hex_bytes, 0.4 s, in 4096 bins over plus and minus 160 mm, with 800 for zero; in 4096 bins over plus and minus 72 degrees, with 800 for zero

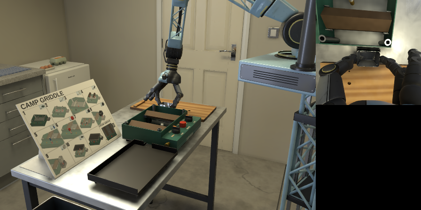R 45 517 1521, -14 97 -21, -89 -3 45, 62, tips 0 -44 176, 30 113 166, 0 42 178, -30 113 166. Base. Camera 611, 0 33 94, 100 1 0

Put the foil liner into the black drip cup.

7EF7FF834800800800AF4800800800800800800800800800800800800800800800
